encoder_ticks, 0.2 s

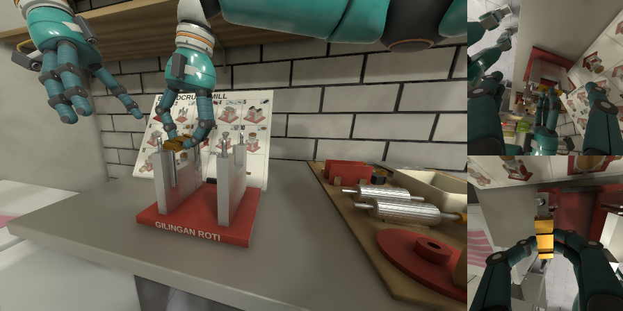R joints 95 44 -63 90 -89 86 10, 515 -42 147, 15 19 -97, -55 -80 -24, 21, tips 0 -19 145, 12 18 146, -12 18 146. L joints 91 41 -49 67 -75 98 33, 532 68 197, -13 -41 -90, 96 -28 -1, 126, tips 0 75 146, 12 -74 147, -12 -74 147. Torso joints 481. Base. Head -20 14. Camera 196 -32 187, 91 -33 -24, -34 -94 0
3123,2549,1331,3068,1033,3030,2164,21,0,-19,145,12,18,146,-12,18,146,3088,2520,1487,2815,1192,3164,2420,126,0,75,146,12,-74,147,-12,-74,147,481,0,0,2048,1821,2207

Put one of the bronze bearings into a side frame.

3115,2547,1341,3046,1058,3031,2147,6,0,-4,139,12,6,142,-12,6,142,3088,2520,1487,2817,1192,3164,2420,126,0,75,146,12,-74,146,-12,-73,147,481,0,0,2048,1821,2207
